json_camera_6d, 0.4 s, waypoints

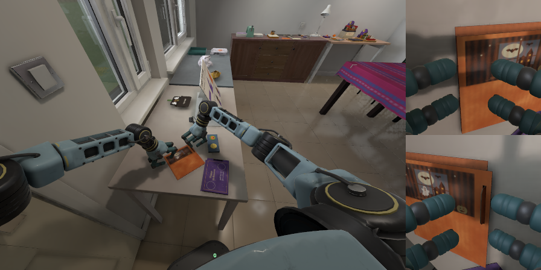R -60 57 705, -39 81 44, 72 -3 69, 26, tips 19 -21 109, 19 21 109, -19 21 109, -19 -21 109. L -170 114 652, 25 53 81, 78 -61 16, 25, tips 19 21 109, 19 -21 109, -19 -21 109, -19 21 109. Base. Head -25 46. Camera 573, 0 -70 -72
{"right": {"position": [-0.060, 0.057, 0.705], "rotation": [-0.576, -0.585, 0.571, 0.721, -0.034, 0.692], "gripper": 0.026, "thumb": [0.019, -0.021, 0.109], "index": [0.019, 0.021, 0.109], "middle": [-0.019, 0.021, 0.109], "ring": [-0.019, -0.021, 0.109]}, "left": {"position": [-0.170, 0.114, 0.652], "rotation": [-0.575, -0.591, 0.566, 0.779, -0.608, 0.156], "gripper": 0.025, "thumb": [0.019, 0.021, 0.109], "index": [0.019, -0.021, 0.109], "middle": [-0.019, -0.021, 0.109], "ring": [-0.019, 0.021, 0.109]}, "base": [0.000, 0.000, 0.000], "head": [-0.435, 0.798]}

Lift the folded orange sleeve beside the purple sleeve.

{"right": {"position": [-0.069, 0.076, 0.718], "rotation": [-0.584, -0.585, 0.563, 0.716, -0.043, 0.697], "gripper": 0.026, "thumb": [0.019, -0.021, 0.109], "index": [0.019, 0.022, 0.109], "middle": [-0.019, 0.021, 0.109], "ring": [-0.019, -0.021, 0.109]}, "left": {"position": [-0.164, 0.126, 0.674], "rotation": [-0.575, -0.591, 0.565, 0.778, -0.608, 0.157], "gripper": 0.025, "thumb": [0.019, 0.021, 0.109], "index": [0.019, -0.021, 0.109], "middle": [-0.019, -0.021, 0.109], "ring": [-0.019, 0.021, 0.109]}, "base": [0.000, 0.000, 0.000], "head": [-0.419, 0.800]}
